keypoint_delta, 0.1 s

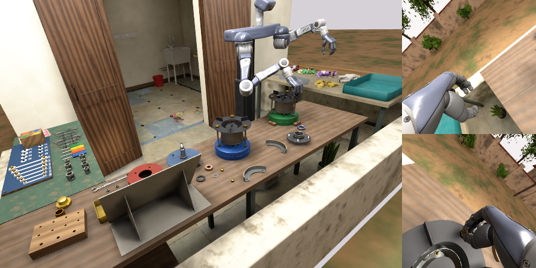R 617 563 1521, 1 100 0, 59 -1 -81, 5, tips 15 37 125, 23 55 125, 6 58 125, -10 40 66, -21 39 59. L 964 359 1862, 0 100 0, -50 0 87, 38, tips 15 -20 124, 24 -73 126, 6 -73 126, -10 -40 66, -21 -39 60. Base. Camera 782, -4 47 88, 100 9 0

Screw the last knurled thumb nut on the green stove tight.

R503500500495499504500499496t501501499i502509502m500501501r499500500l500500499 L502501499497500503502500495t500500500i500500500m500500500r500500500l499500500 B500500500
